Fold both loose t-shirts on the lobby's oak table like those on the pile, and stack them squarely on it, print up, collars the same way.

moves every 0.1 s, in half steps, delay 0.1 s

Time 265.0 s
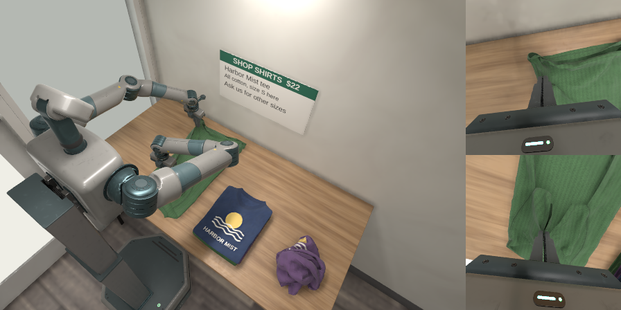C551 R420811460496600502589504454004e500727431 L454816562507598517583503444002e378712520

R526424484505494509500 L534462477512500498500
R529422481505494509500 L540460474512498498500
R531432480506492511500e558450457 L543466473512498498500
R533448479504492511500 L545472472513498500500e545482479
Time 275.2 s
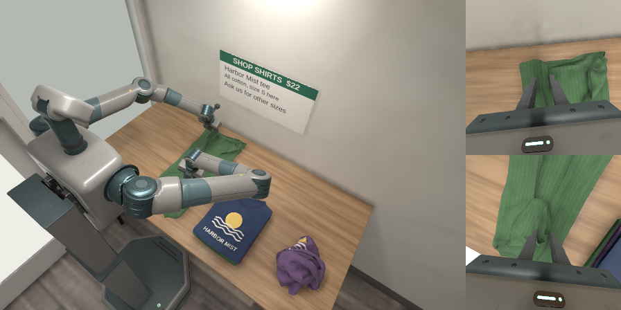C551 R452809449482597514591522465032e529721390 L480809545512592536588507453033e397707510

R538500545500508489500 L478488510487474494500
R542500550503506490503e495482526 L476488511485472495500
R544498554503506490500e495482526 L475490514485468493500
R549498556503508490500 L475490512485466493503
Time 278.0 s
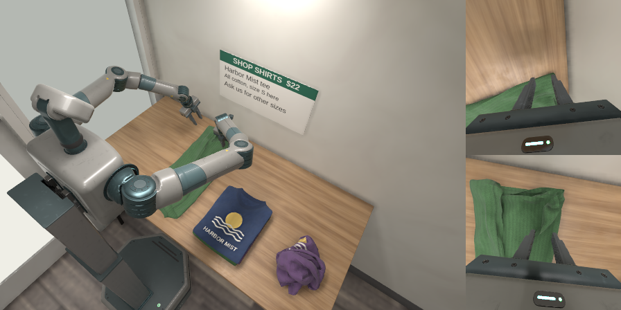C551 R502810512511598517582500443044e513715421 L454804561525595520556470577045e363705527

L496496500499494498500
hold
hold
hold
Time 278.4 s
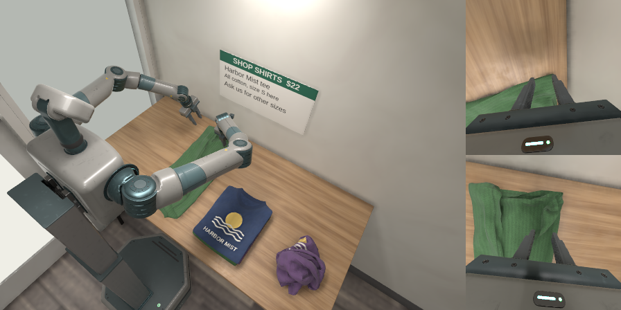C551 R504811513512598517582500443044e512715423 L454804561525595520553470579045e362704528

hold
hold
hold
hold
R500498496
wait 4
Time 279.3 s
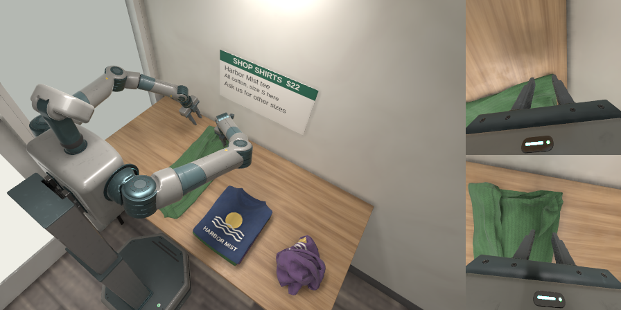C551 R504811513512598517582500443044e512715422 L454804561525595520553470579045e362704528

B503500500
B511500500
R502498499 B522500500
B530500500
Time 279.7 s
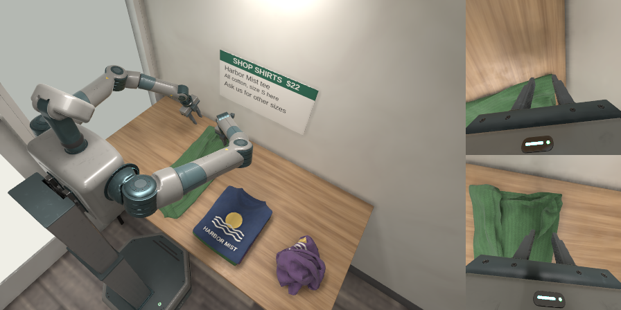C551 R505810514512598517582500443044e513715424 L455803563525595520553469579045e363705529

B532499500
B526499500
B515500500
hold
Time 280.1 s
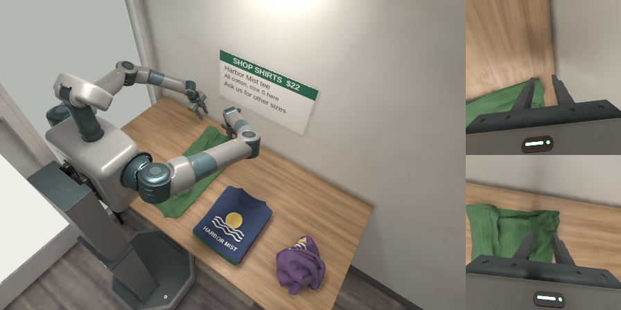C551 R514812526512598516582500443044e520715434 L464806575524595519554470579045e370705539

hold
hold
hold
L506508504
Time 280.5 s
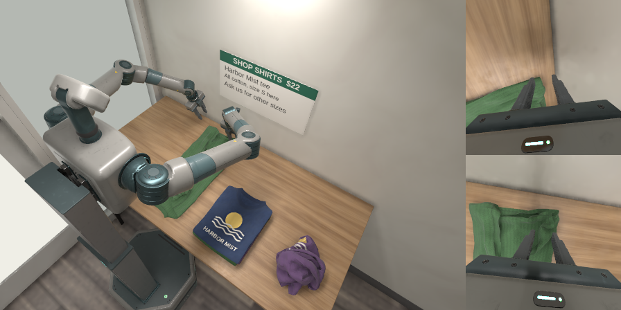C551 R512809524512598517582500443044e522715434 L462803573525595520553469579045e370704540

hold
hold
hold
hold
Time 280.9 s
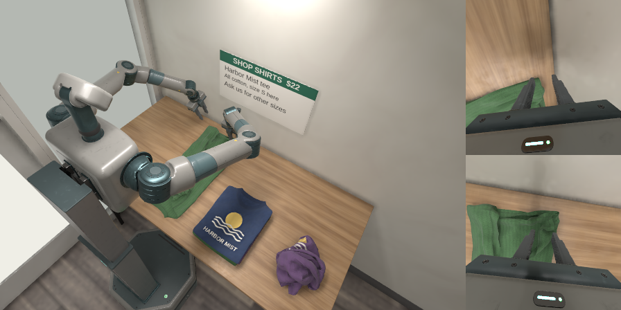C551 R513811526512598517582500443044e521715435 L463805574525595520553470579045e371705540

hold
hold
hold
hold
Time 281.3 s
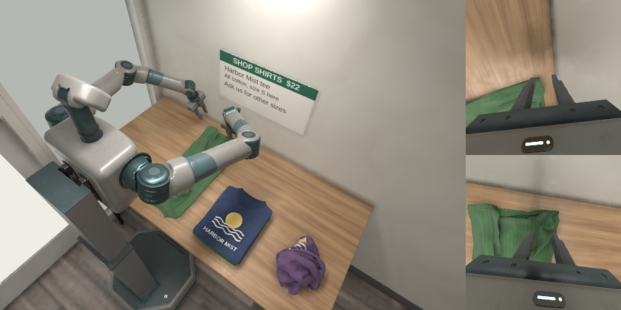C551 R513810525512598517582500443044e521715435 L463804574525595520553470579045e370705540

R495506498499500496500
R493514498498502494497
R489526500495502491500
R489536500495502491500
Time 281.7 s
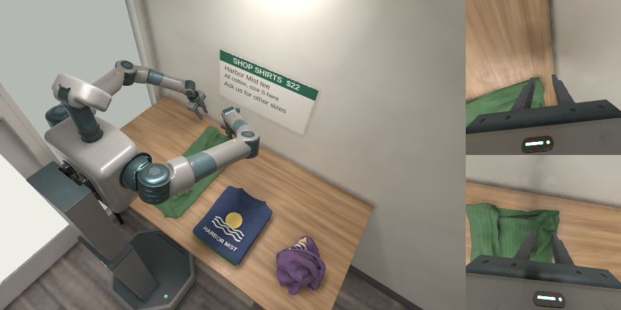C551 R512812525514598516582498443041e520716436 L463804574525595520553470579045e370705540

R489540500495502491500
R491542499495502493500
R494542496496502495500
R494540496496502495500
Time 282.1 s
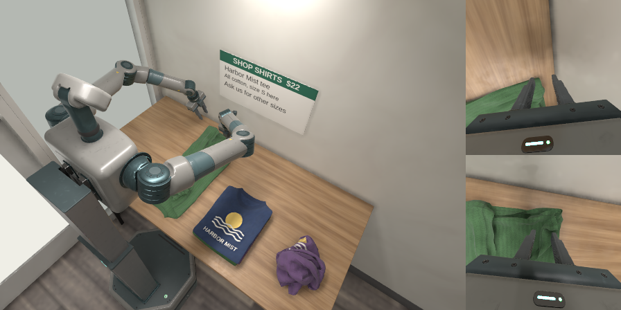C551 R511818526518598513581493442041e516719439 L463804574525595520553470579045e370705540

R496534495
R497524497
R499514496
R501506497499500498494
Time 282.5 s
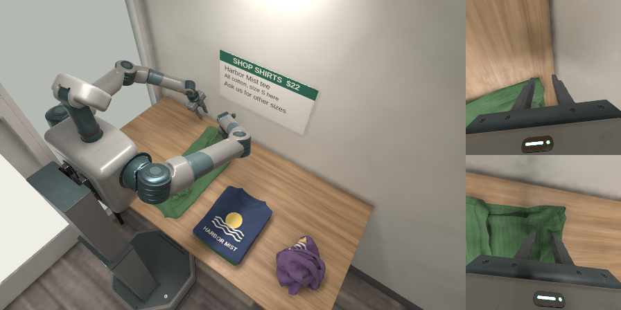C551 R510824525520597511580490441041e513722441 L463804574525595520553470579045e370705540

R502500495
R506498493502500499494
R507498491
R509498490500500500495
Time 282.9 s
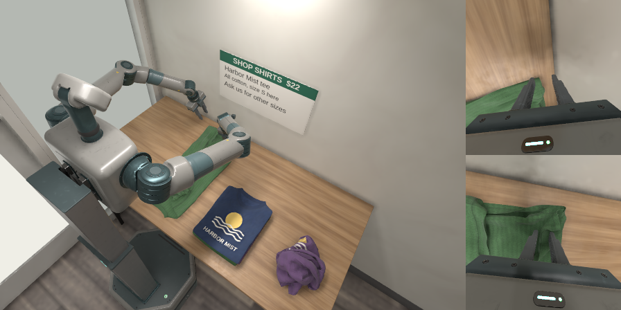C551 R511825525521597511580490441029e512723441 L463804574525595520553470579045e370705540

R507498491500500500500
R506498493500500500490
R506498493500500500490
R506498493500500500496
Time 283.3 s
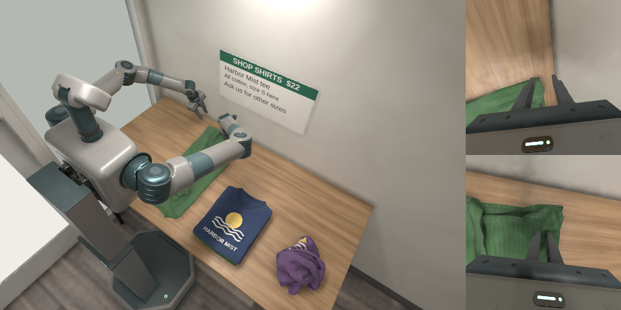C551 R512825524520597511580490441015e513723440 L463804574525595520553470579045e370705540

R507498491
R507498491500500500495
R506498493500500500495
R504498494
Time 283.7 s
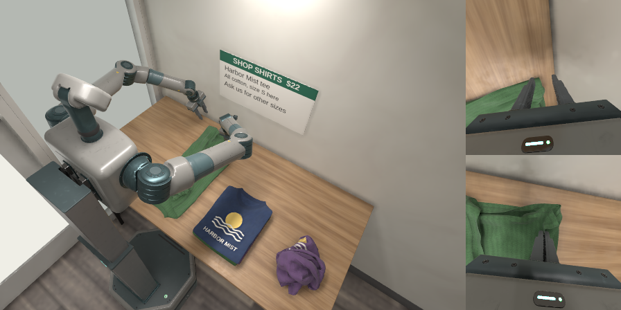C551 R514825523520597511580490441003e514723440 L463804574525595520553470579045e370705540

hold
hold
R497490499
R495480504
R491466510501500497500
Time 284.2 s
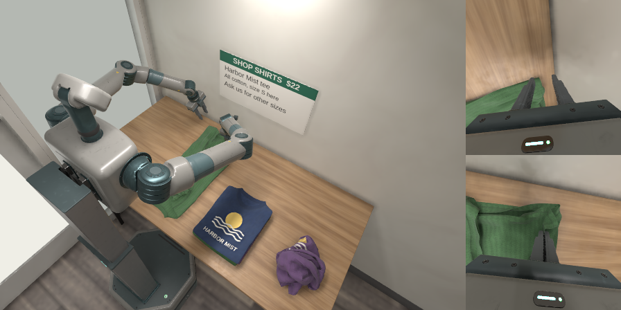C551 R514825523520597511580490441003e515723439 L463804574525595520553470579045e370705540

R486456514500500496500
R483456517500500494500
R482462522500502494500
R479476525499502492500
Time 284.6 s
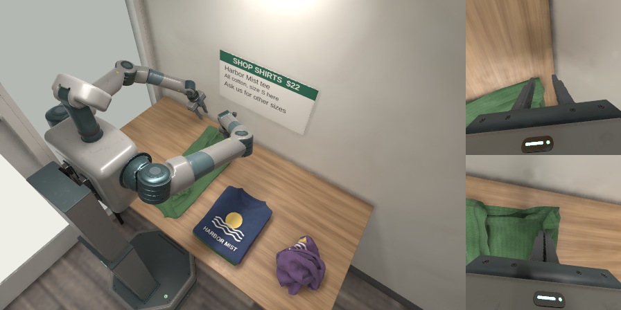C551 R513820525522597511580489441003e514719441 L463804574525595520553470579045e370705540

R478490527498502490500
R476500533500502487500
R474506538500502487500
R474508538501504487500
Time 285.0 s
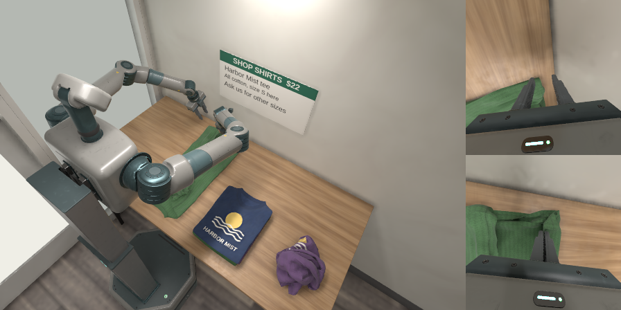C551 R509817530527596510579484441003e509718446 L463804574525595520553470579045e370705540

R475510537501504487500
R481508529500502489500
R486506520501502491500
R492500512
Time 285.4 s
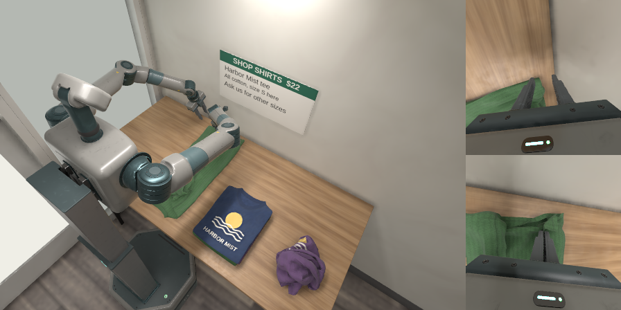C551 R505819536534594509576479439003e500721453 L463804574525595520553470579045e370705540

hold
hold
hold
hold
